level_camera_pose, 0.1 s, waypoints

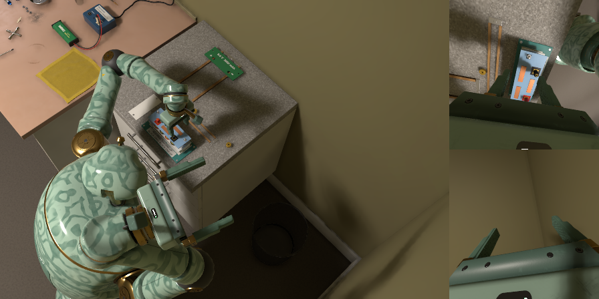R 8 763 300, 90 -10 42, 43 2 -90, 110. L -106 1403 790, 0 100 0, -73 0 -68, 57. Base. Camera 1508, 4 89 45, 100 -4 0
R502691325590490542543502410110 L474851447500600500427500432057 B500500500

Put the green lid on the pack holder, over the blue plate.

L496853477501600499426500433076 B500500501
